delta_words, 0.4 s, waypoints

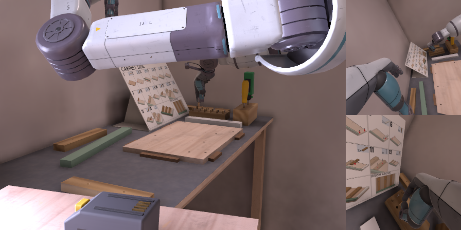R 130 330 1800, -1 100 1, -6 -1 100, 0, tips 24 46 133, 28 67 136, 9 55 81. L -203 -54 1300, 0 100 0, 10 0 -100, 119, tips 21 14 152, 30 -130 154, 6 -130 154. Base. Camera 1259, 0 21 98, 100 0 0

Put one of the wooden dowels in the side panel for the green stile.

R left 2 up 19 near 84 ccw 7t501503499i501498499m500499500 L right 0t500500500i500500500m500500500 B500500500
